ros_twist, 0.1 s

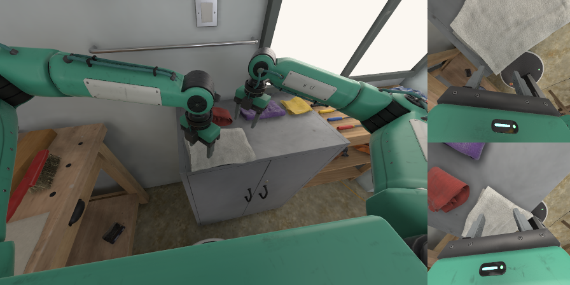R 553 -196 1007, 2 7 -100, -71 -70 -6, 66. L 439 -12 1003, 8 3 -100, -72 -69 -8, 65. Base. Head -8 48. Camera 133 -12 1369, 66 -9 -75, -14 -99 0

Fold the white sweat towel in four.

right_twist: {linear: {x: 0.072, y: 0.037, z: -0.038}, angular: {x: 0.01, y: 0.06, z: 0.64}}
right_gripper: {position: 0.070}
left_twist: {linear: {x: -0.010, y: -0.061, z: -0.033}, angular: {x: -0.07, y: 0.04, z: 0.76}}
left_gripper: {position: 0.069}
cmd_vel: {linear: {x: 0.000, y: 0.000}, angular: {z: 0.00}}
head: {pan: 0.00, tilt: 0.00}
